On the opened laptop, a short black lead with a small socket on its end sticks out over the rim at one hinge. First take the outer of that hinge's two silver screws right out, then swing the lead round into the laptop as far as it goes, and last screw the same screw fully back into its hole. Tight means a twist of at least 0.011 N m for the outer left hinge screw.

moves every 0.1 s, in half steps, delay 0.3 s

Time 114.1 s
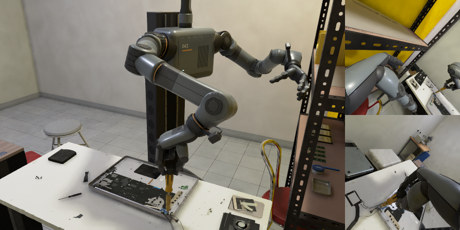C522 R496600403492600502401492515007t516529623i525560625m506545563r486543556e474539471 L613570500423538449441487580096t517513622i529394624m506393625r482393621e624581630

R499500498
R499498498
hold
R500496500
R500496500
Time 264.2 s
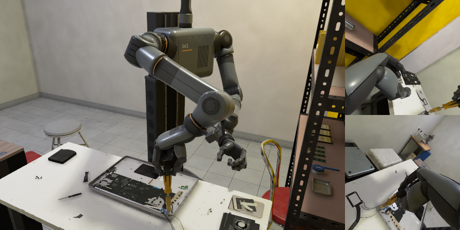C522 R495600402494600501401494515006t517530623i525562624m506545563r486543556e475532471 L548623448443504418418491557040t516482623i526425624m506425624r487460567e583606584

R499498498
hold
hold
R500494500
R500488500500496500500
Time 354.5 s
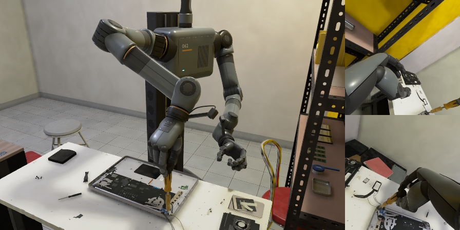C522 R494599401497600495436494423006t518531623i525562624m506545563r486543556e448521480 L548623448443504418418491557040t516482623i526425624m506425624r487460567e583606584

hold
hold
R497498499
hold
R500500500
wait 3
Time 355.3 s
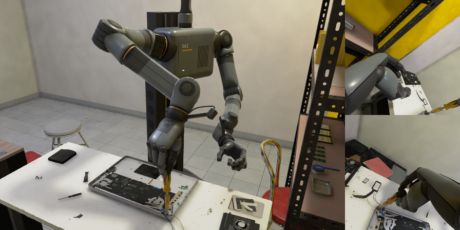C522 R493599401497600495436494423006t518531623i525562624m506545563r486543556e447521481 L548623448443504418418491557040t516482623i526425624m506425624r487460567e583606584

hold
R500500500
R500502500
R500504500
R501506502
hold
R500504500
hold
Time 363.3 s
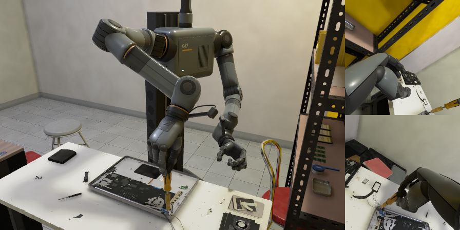C522 R494598401496600495436494423006t518531622i525562624m506545563r486543556e448521480 L548623448443504418418491557040t516482623i526425624m506425624r487460567e583606584

hold
R500502500
hold
hold
hold
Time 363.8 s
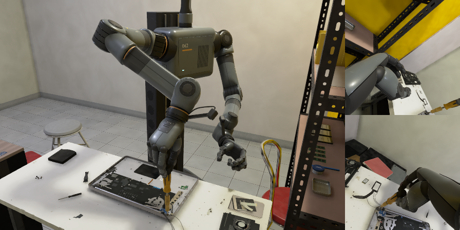C522 R493599401496600495436494423006t517531623i525562624m506545563r486543556e448521480 L548623448443504418418491557040t516482623i526425624m506425624r487460567e583606584

R501498502
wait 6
R501500502
hold
R501498502
R501498502
hold
hold
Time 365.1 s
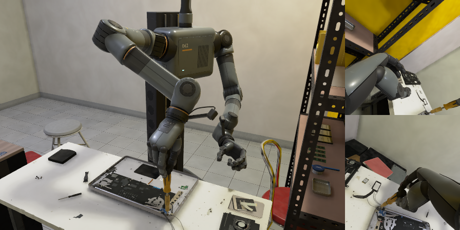C522 R493599401496600495436494424006t517531623i525562624m506545563r486543556e448521480 L548623448443504418418491557040t516482623i526425624m506425624r487460567e583606584

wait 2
R500502500
R500504500
R500504500
R501504502
R499506503
hold
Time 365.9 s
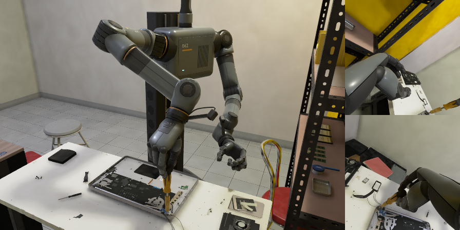C522 R494599401496600495436494424006t517531623i525562624m506545563r486543556e448521480 L548623448443504418418491557040t516482623i526425624m506425624r487460567e583606584

hold
hold
R500506500502508499500
R500508500502516499500
R500510500500524500500
R500512500501530502500
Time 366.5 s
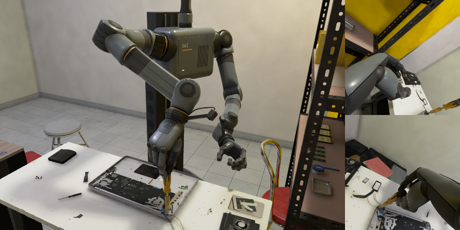C522 R493600401496600495436494424006t517531623i525562624m506545563r486543556e448522480 L548623448443504418418491557040t516482623i526425624m506425624r487460567e583606584

R500512500501532502500e535502485
R503510501503532501500
R503510501503532501500
R501510502501530502500
R501510502501526502500
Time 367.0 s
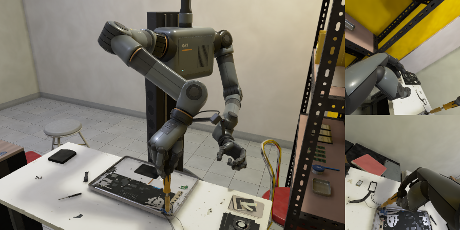C522 R494600401496600495420494440006t516531623i525562624m506545563r486543556e454522477 L548623448443504418418491557040t516482623i526425624m506425624r487460567e583606584

R501510502502520499500
R500510500502512499500
hold
hold
R501506502
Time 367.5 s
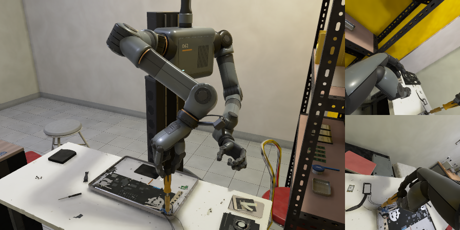C522 R495600402495600497408494462006t516531622i525562624m506545563r486543556e461524475 L548623448443504418418491557040t516482623i526425624m506425624r487460567e583606584

R501500502
R500492500
R500482500500496500500
R500472500500490500500
R498470501500486500500
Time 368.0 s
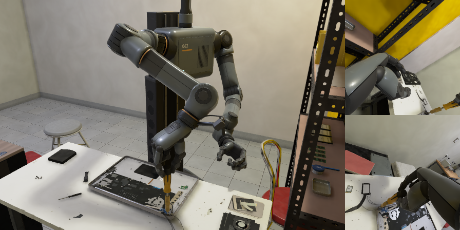C522 R494600402495600498407495464006t516531623i525562624m506545563r486543556e461524475 L548623448443504418418491557040t516482623i526425624m506425624r487460567e583606584

R500474500500478500500
R499480498500470500500
R498484501500466500500
R498484501500466500500
R498484501500466500500
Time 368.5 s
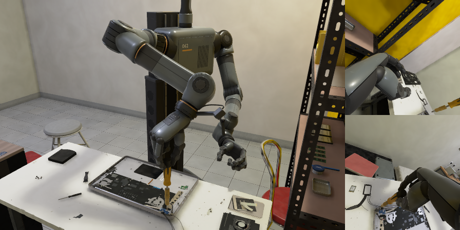C522 R494593401495600497413494450006t517531623i525562624m506545563r486543556e457521476 L548623448443504418418491557040t516482623i526425624m506425624r487460567e583606584

R498484501500464500500e467486520
R497484499499464498500
R499484498499466498500
R498486501500470500500
R498488501500474500500
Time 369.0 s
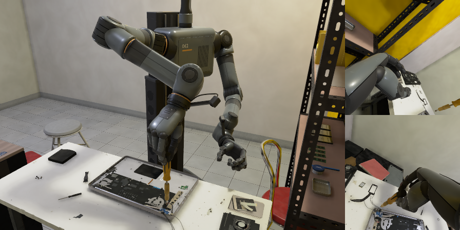C522 R494589401496600495435494425006t517531623i525562624m506545563r486543556e447519481 L548623448443504418418491557040t516482623i526425624m506425624r487460567e583606584

R499492498500482500500
R500496500500488500500
hold
R500498500
hold
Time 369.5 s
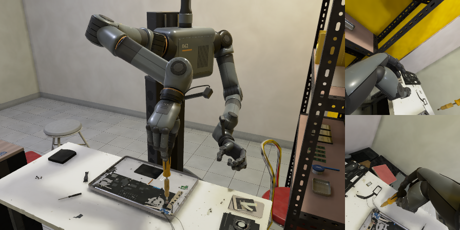C522 R493586401497600494454494411006t517531623i525562624m506545563r486543556e441518486 L548623448443504418418491557040t516482623i526425624m506425624r487460567e583606584

hold
hold
Re497508499
Re493520498
Re489526500
R500500500e491526499
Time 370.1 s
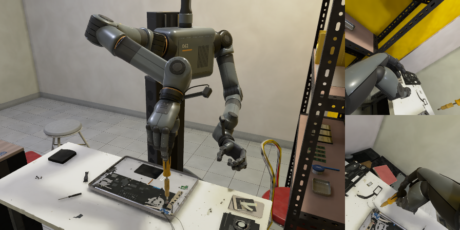C522 R493586401497600494455494411006t517531623i525562624m506545563r486543556e440517486 L548623448443504418418491557040t516482623i526425624m506425624r487460567e583606584

Re493526498
Re493528498
R501500502501500497500e490530501
Re492530501
R500498500e492532501
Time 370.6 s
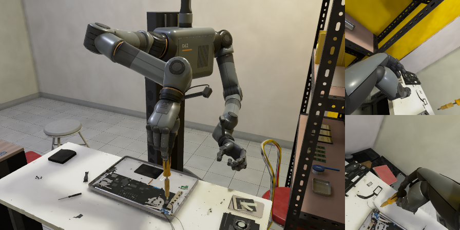C522 R493586401497600495456494411006t517531623i525562624m506545563r486543556e438524486 L548623448443504418418491557040t516482623i526425624m506425624r487460567e583606584

R502498499498500501500e494534500
R500498500e494540500
Re496548499
Re500554500 Le502500499
R500498500e504558499
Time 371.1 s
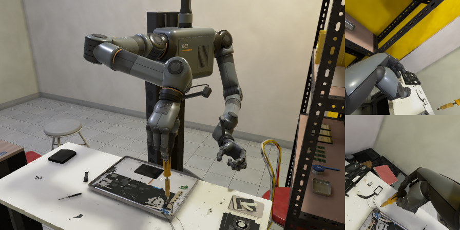C522 R493586401498600495456494411006t517531623i525562624m506545563r486543556e436533486 L548623448443504418418491557040t516482623i526425624m506425624r487460567e583606584

R499496498e505564502
Re513574502
R500496500e518578504
R502496499497500499500e527576503
Re534576505
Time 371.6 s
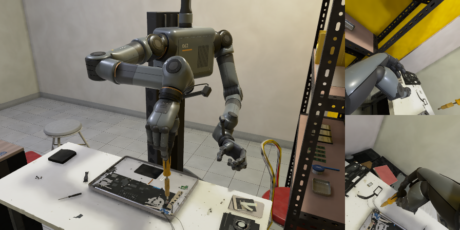C522 R493586401498600495456494410006t517531623i525562624m506545563r486543556e436548486 L548623448443504418418491557040t516482623i526425624m506425624r487460567e583606584

R500498500e542576506
R498496501e549572508
R499496498498502501500e554566508
R499498498e560560508
R500498500e563552510
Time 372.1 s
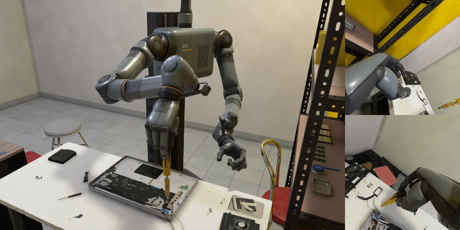C522 R493586401498600495456495410006t517531623i525562624m506545563r486543556e444569487 L548623448443504418418491557040t516482623i526425624m506425624r487460567e583606584

Re543532508
hold
hold
R498498501
R493498505501496502500
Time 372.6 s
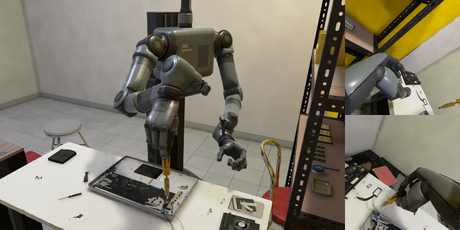C522 R493586401498600495456494410006t517531623i525562624m506545563r486543556e458584490 L548623448443504418418491557040t516482623i526425624m506425624r487460567e583606584

R486498509499492503500
R476496515496484501500
R465496521496476501500
R452494527497470503500
R447492531496466506500
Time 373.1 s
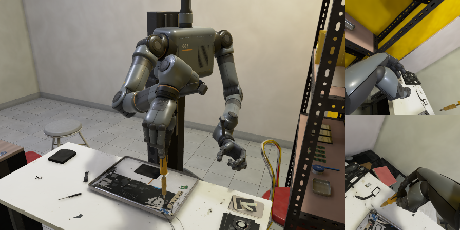C522 R491586402497600494460493409006t517531623i525562624m506545563r486543556e457584491 L548623448443504418418491557040t516482623i526425624m506425624r487460567e583606584

R446492534494466506500
R444492535495466504500t505516495
R442494535496466506500
R441498538494466508500
R439502543493466509500
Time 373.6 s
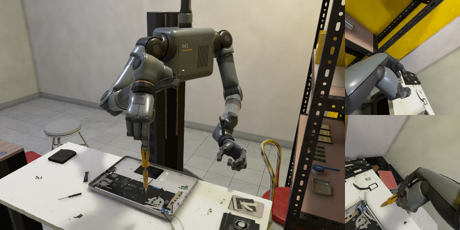C522 R478584410496599488489488401006t517531623i525562624m506545563r486543556e442587502 L548623448443504418418491557040t516482623i526425624m506425624r487460567e583606584

R436504548491468510500
R433506551488470513500
R433508556488470515500
R431510556489470517500
R429512557489470517500
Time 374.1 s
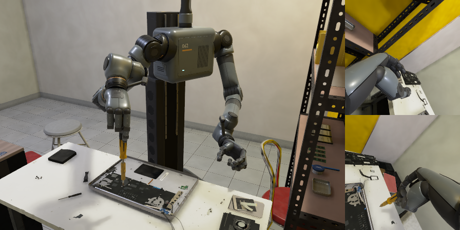C522 R461584421493598479523481404006t518531623i525562624m506545563r486543556e429590521 L548623448443504418418491557040t516482623i526425624m506425624r487460567e583606584

R430514559489470517500
R432518558487472517500
R429522557487474517500
R430528559489476517500t503516495
R428532560488480519500
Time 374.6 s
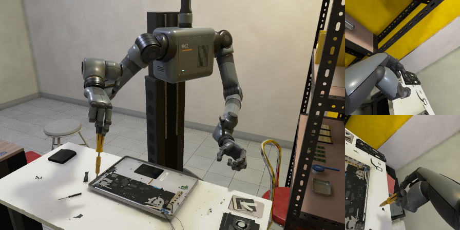C522 R441587436487593465552476418006t518530623i525562624m506545563r486543556e422591547 L548623448443504418418491557040t516482623i526425624m506425624r487460567e583606584

R428536560488482519500
R428538560488482519500e523492570
R429538557488482519500e526494561
R434540553489482517500e524494549
R443538548491484516500
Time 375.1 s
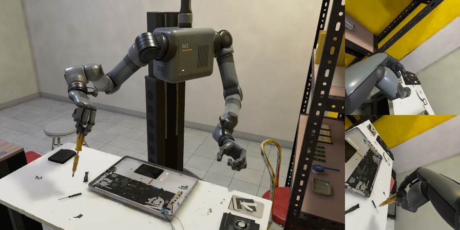C522 R422596452481585450571477434006t518531623i525562624m506545563r486543556e424587572 L548623448443504418418491557040t516482623i526425624m506425624r487460567e583606584

R452536538492488513500
R463534528493492511500
R473532520497494510500
R482526515
R489516510499498503500
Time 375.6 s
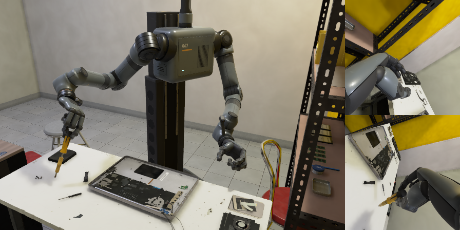C522 R405606465477576439582481446006t518531623i525562624m506545563r486543556e430586584 L548623448443504418418491557040t516482623i526425624m506425624r487460567e583606584

R494510506499498503500
hold
hold
R500500500
hold
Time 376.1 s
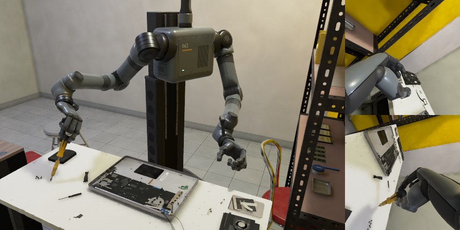C522 R402611468476574437585484449006t518531623i525562624m506545563r486543556e433587586 L548623448443504418418491557040t516482623i526425624m506425624r487460567e583606584

hold
R501502502
R501504504t502516495i499487496
R503510509502500499500
R507514513504502499500
R507518514506502498500
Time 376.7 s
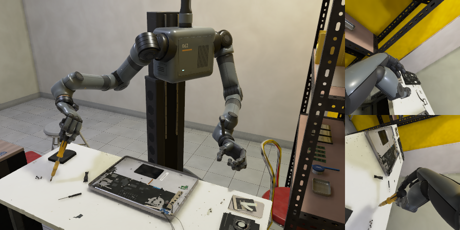C522 R402612468476574437585484449006t518531623i525562624m506545563r486543556e433587586 L548623448443504418418491557040t516482623i526425624m506425624r487460567e583606584

R508522516508500497500
R507526519509500497500
R507530521511500496500i499485494
R507534519513500495500
R506534517515500495500
